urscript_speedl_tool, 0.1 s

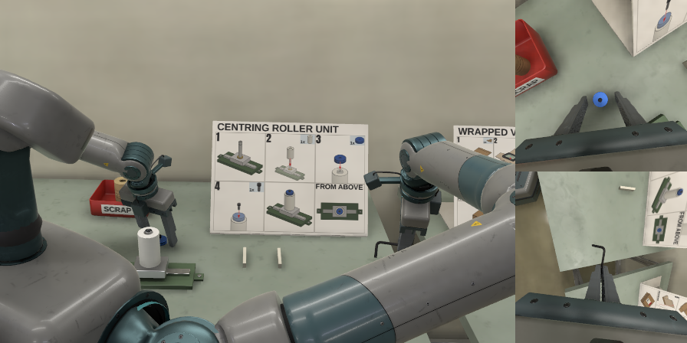R 319 625 976, 8 93 37, 19 -37 91, 4. L -226 788 1232, 13 95 29, 91 1 -42, 66. Base. Camera 1625, 1 43 90, 100 -3 0

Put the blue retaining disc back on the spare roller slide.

speedl(in_tool([0.000, 0.000, 0.000, 0.00, 0.00, 0.00]), a=5) # right
rq_move(255) # right
speedl(in_tool([0.000, -0.008, 0.000, 0.00, 0.00, 0.00]), a=5) # left
rq_move(204) # left
set_base([0.000, 0.000, 0.00])
